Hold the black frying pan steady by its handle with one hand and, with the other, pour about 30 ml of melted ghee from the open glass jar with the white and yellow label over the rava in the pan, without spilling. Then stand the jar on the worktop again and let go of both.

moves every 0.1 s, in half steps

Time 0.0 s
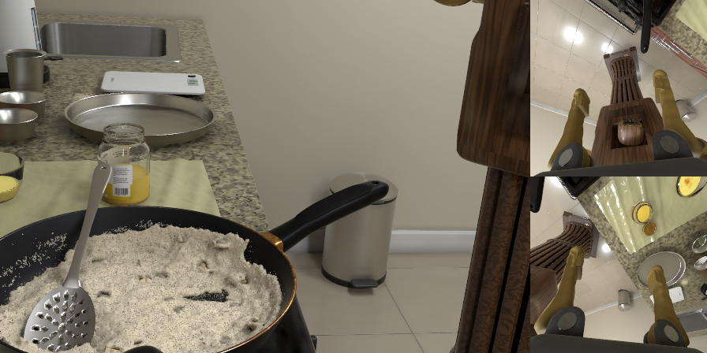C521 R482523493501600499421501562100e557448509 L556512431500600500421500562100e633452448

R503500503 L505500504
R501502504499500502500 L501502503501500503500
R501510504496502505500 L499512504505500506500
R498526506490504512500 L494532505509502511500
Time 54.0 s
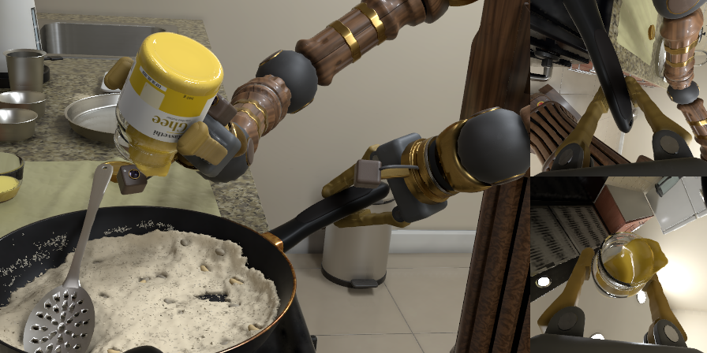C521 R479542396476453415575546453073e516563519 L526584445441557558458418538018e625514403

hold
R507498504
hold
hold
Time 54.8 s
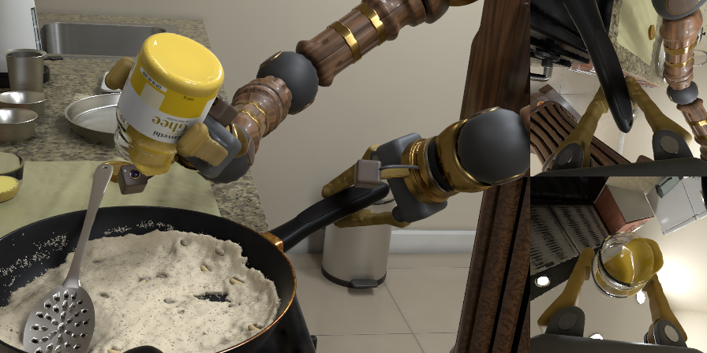C521 R479542396476453415575547453073e516563519 L526584445441557558458418538018e625514403

hold
hold
hold
hold
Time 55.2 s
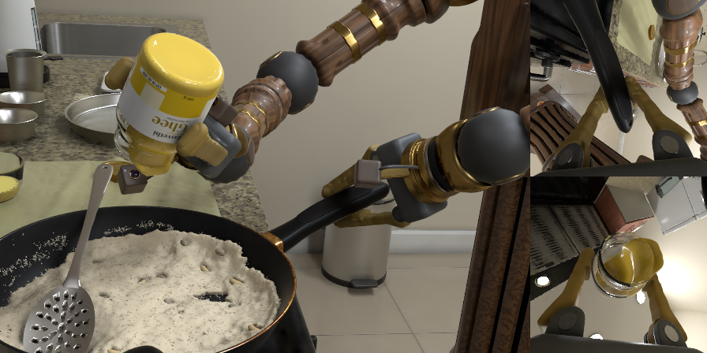C521 R479542396476453415575547453073e516563519 L526584445441557558458418538018e625514403

hold
hold
hold
hold
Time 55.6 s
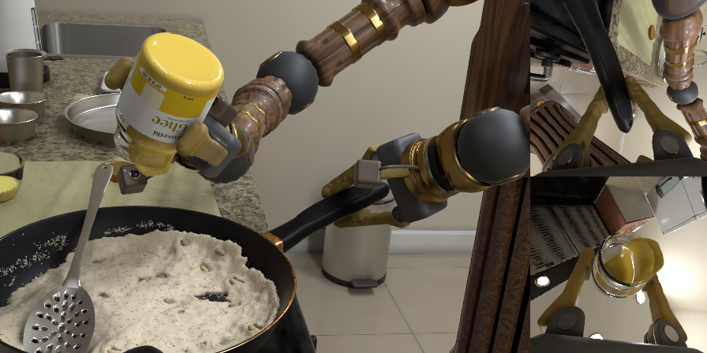C521 R479542396476453415575547453073e516563519 L526584445441557558458418538018e625514403

hold
hold
hold
hold
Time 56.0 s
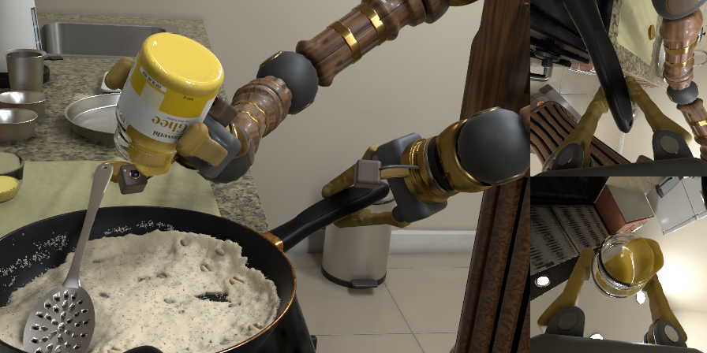C521 R479542396476453415575547453073e516563519 L526584445441557558458418538018e625514403

hold
hold
hold
hold
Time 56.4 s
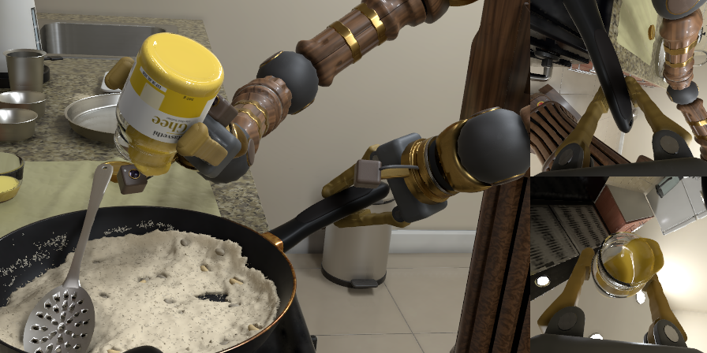C521 R479542396476453415575547453073e516563519 L526584445441557558458418538018e625514403

hold
hold
hold
hold
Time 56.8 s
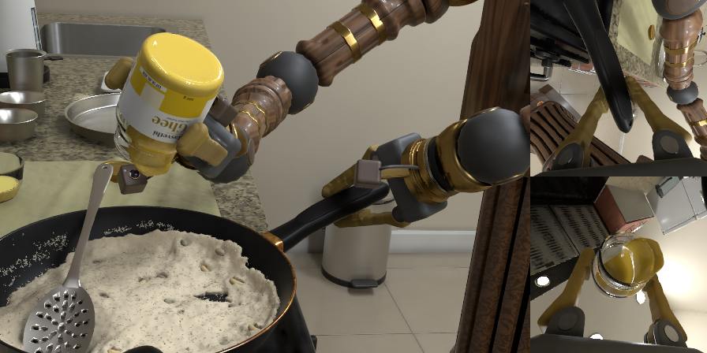C521 R479542396476453415575547453073e516563519 L526584445441557558458418538018e625514403

hold
hold
hold
R507496504499498497500
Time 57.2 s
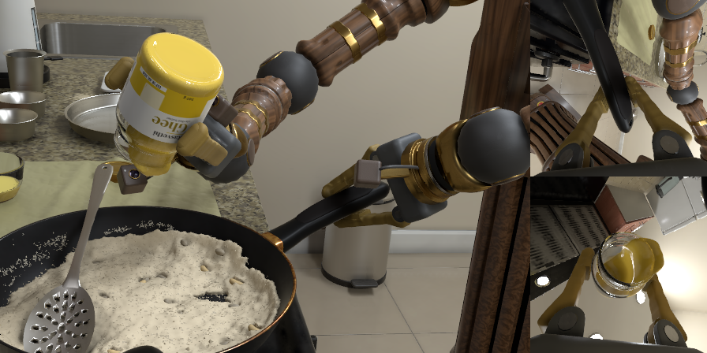C521 R479542396476453415575547453073e516563519 L526584445441557558458418538018e625514403

R507496504498496493500
R505496506497494489500
R505496506495492482500
R505496506494488479500
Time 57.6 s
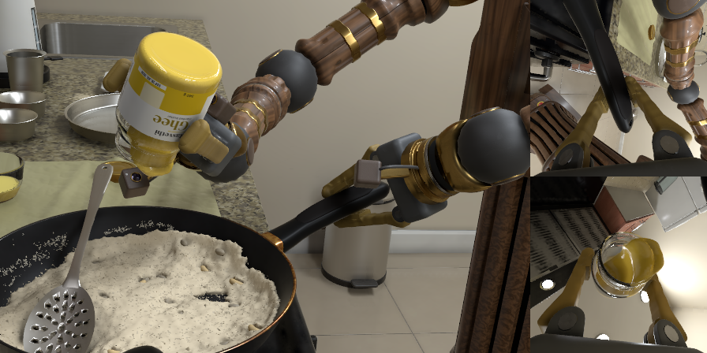C521 R479542396476453415579541455073e515563519 L526584445441557558458418538018e625514403

R507496504493488477500
R505496506493488475500
R507498504493488475500
R507498504493486475500
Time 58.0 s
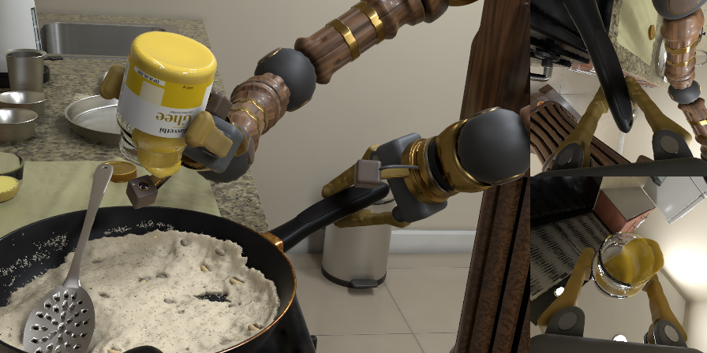C521 R479542396476453415587527460073e515562519 L526584445441557558458418538018e625514403

R507498504493486477500
R505496506494488479500
R505496506496492484500
R505496506499498496500
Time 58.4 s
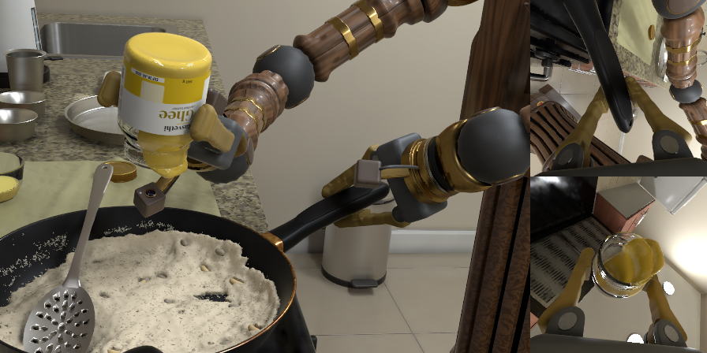C521 R479542396476453415592516465073e514561519 L526584445441557558458418538018e625514403

R505496506503504505500
R505496504504508514500
R507498504505510516500
R507498504505512518500
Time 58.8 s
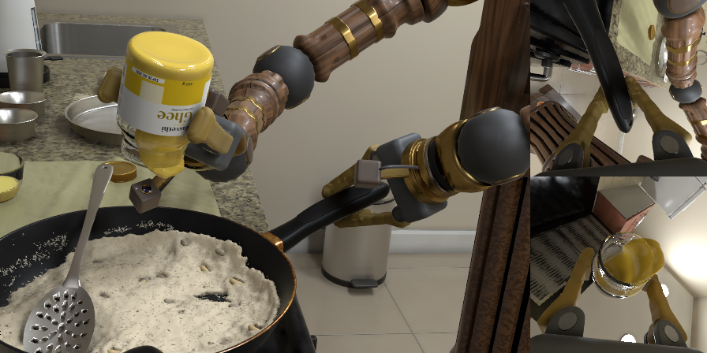C521 R479542396476453415589524462073e514561519 L526584445441557558458418538018e625514403

R506498506505512518500
R506496506505512518500
R507496504505512518500
R507496504505512518500
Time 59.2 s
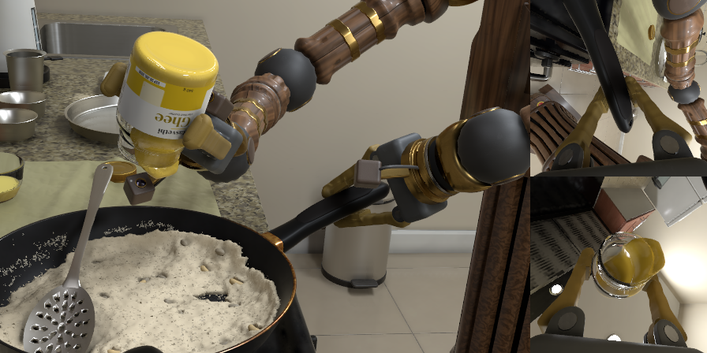C521 R479542396476453415583535457073e515563519 L526584445441557558458418538018e625514403

R507496504505510518500
R505496504505508516500
R505496504505506512500
R505496506501502503500
